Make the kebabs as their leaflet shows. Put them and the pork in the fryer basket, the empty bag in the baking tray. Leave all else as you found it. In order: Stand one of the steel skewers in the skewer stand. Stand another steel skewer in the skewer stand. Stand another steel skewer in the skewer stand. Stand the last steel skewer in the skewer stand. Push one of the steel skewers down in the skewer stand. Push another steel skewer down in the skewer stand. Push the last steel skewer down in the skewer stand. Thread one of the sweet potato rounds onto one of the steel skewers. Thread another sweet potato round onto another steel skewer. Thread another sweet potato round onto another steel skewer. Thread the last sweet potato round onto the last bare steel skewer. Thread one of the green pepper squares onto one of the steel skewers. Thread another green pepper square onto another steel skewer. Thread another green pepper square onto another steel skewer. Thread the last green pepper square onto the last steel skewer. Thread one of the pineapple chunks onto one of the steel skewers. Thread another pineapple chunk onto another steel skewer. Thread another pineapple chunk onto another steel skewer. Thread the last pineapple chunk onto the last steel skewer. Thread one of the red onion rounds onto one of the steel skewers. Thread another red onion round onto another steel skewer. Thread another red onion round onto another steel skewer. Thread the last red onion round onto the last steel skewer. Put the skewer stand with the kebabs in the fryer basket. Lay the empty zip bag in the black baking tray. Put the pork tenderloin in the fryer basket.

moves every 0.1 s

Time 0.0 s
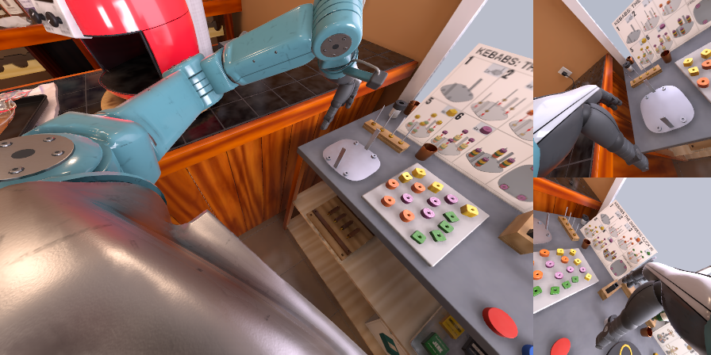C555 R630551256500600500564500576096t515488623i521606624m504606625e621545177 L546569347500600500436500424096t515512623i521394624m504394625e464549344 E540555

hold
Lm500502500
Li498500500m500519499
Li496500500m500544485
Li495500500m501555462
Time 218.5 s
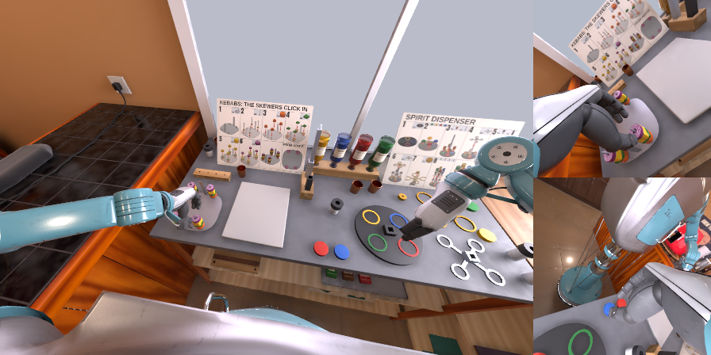C549 R591605296500600500411500454010t515529624i516565625m506544574e628568244 L442626324500600500485500401037t515481624i521429625m504429625e375561266 E509549

L510484499
L516491497
L521495496
L523498496
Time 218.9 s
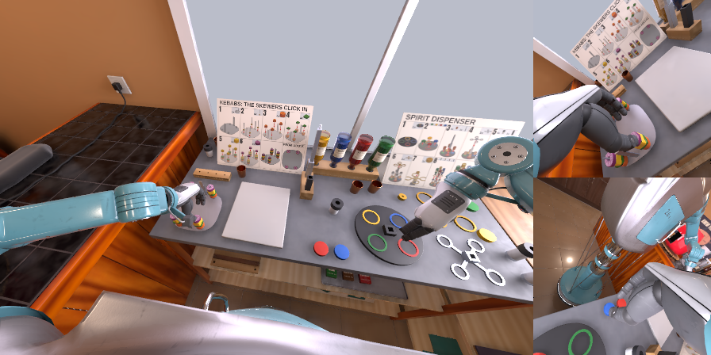C549 R591605296500600500411500454010t515529624i516565625m506544574e628568244 L449621323500600500485500401041t515482624i521425625m504425625e378564269 E509549

L522499496e513516513
L513500497e508508509
hold
hold
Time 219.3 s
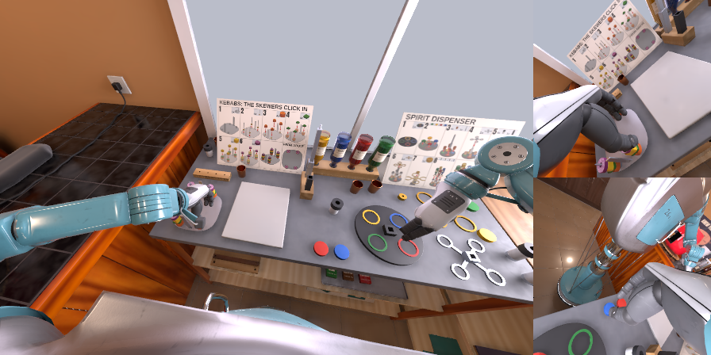C549 R591605296500600500411500454010t515529624i516565625m506544574e628568244 L454621321500600500485500401041t515482624i521425625m504425625e381568273 E509549

L500500500
hold
Lt500503501i499495501m500504498
Lt500512502i498485502m500517488
Lt500523500i496476500m501530468
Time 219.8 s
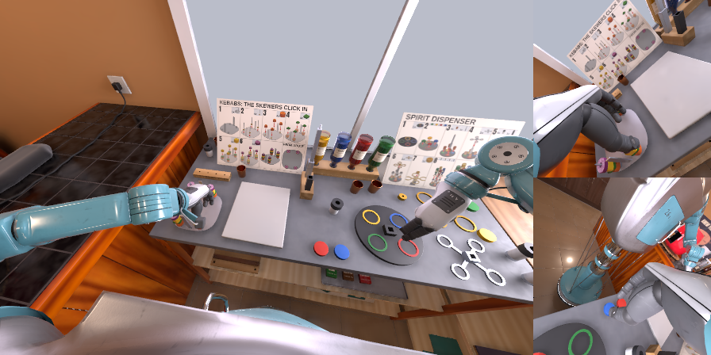C549 R591605296500600500411500454010t515529624i516565625m506544574e628568244 L455621321500600500485500401048t515489626i520415627m504437618e381568273 E509549

Lt500526498i495476497m502525458
Lt500519497m502513464
Li498493498m501503484
Lm500501494
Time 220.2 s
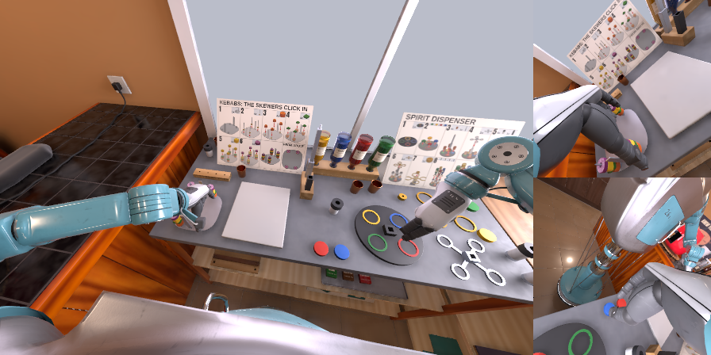C549 R591605296500600500411500454010t515529624i516565625m506544574e628568244 L455621321500600500485500401071t515511623i515394624m506457578e381568273 E509549

Lm500500497
L502500500t500493501i500502501
R500500502 L513500498500504500500t500488501i500508501m500500498
R500500504e500497503 L527499495500508500500t500485501i500511502
L540499493500511500500t500488500i500512500
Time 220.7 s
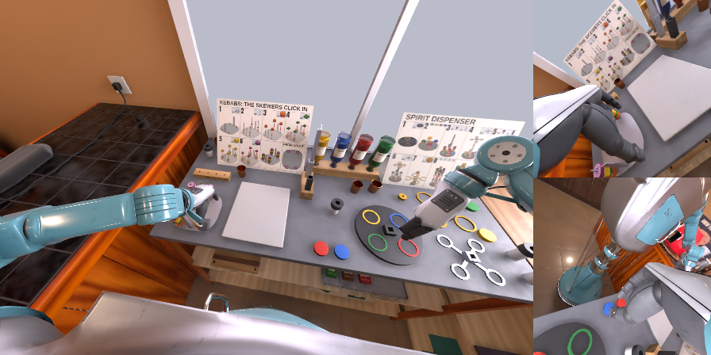C549 R591605297500600500411500454010t515529624i516565625m506544574e628567245 L460621320500600500480500402056t515500624i515402625m506457575e384571275 E509549

R500500501 L549499491500514500500t500488500i500512500
L553498490500515500500t500486500i500511500
L554498489500515500500t500486500i500513500
L553498490500515500500t500488500i500512500e541516523
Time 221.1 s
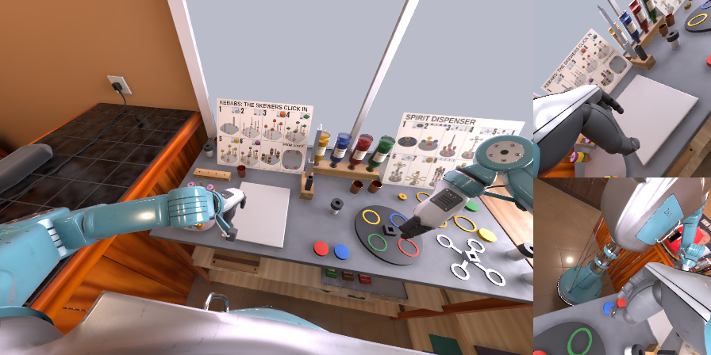C549 R591605297500600500411500454010t515529624i516565625m506544574e628567245 L482620316500600500460500408032t515485624i515417625m506457575e400582284 E509549

L553498490500515500500t500491500i500512500e541512522
L553498490500515500500t500492500i500512500e542510520
L553499489500515499500t500499500i500505500e543509517
L553499489500515499500t500497499i500505499m500500499e543506515
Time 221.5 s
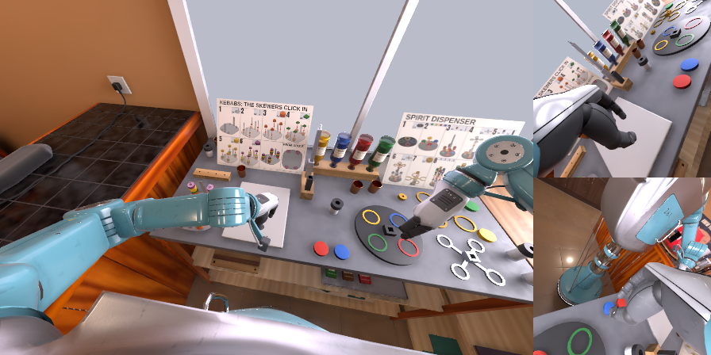C549 R591605297500600500411500454010t515529624i516565625m506544574e628567245 L504619312500600500441500420016t515475625i516431626m506457574e418586293 E509549

R500500500 L552498490500515499500t500499500i499502500m500499500
L552498490500515500500t500496500i499504500
L553498490500515500500
L553498490500515499500t500497499i500504499
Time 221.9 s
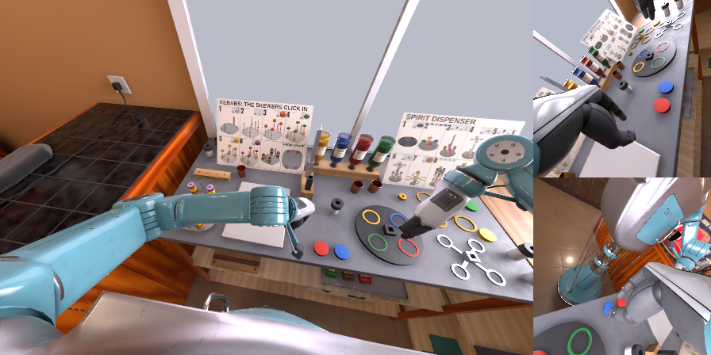C549 R591605297500600500411500454010t515529624i516565625m506544574e628567245 L527619308499600500424499435012t515473624i515434625m506456574e438587298 E509549

L551498490500514499500t501492498i502509498m500500497
L542498492500512499500t500499500i500502500m500501500e534492504
L530499494500509499500t500496499i500504499m500501499
L516500497t499503501i499496501m500500502
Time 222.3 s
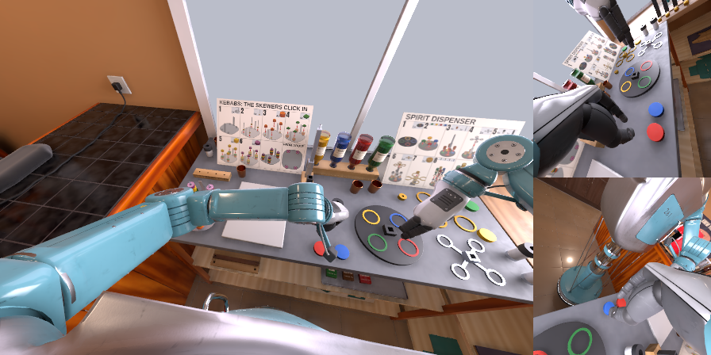C549 R591605297500600500411500454010t515529624i516565625m506544574e628567245 L545618304500600500414500449006t516469623i516439625m506457573e453584300 E509549

hold
hold
hold
L500500500500500500500i500499500
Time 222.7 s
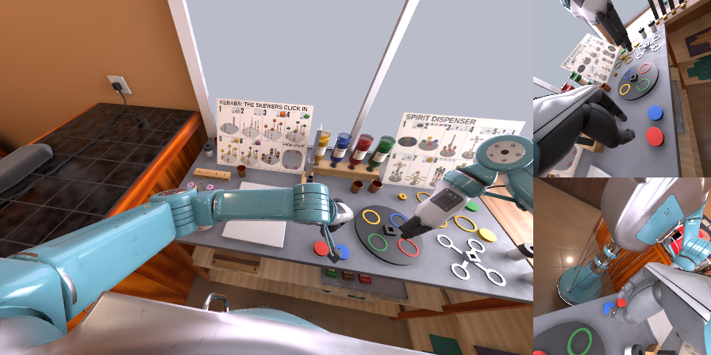C549 R591605297500600500411500454010t515529624i516565625m506544574e628567245 L546618304500600500413500450009t515471624i515436625m506456575e454584299 E509549

hold
B501501505
B503503515
B505506526
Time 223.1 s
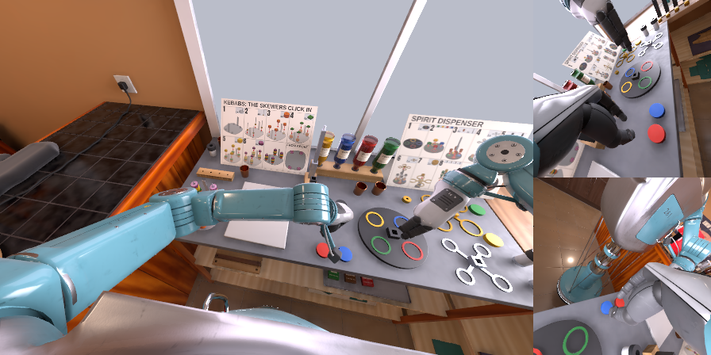C549 R591605297500600500411500454010t515529624i516565625m506544574e628567244 L546618304500600500413500450010t515471624i515436625m506456575e455584300 E509549

B506509535
B508511544
B509512553
B510514560
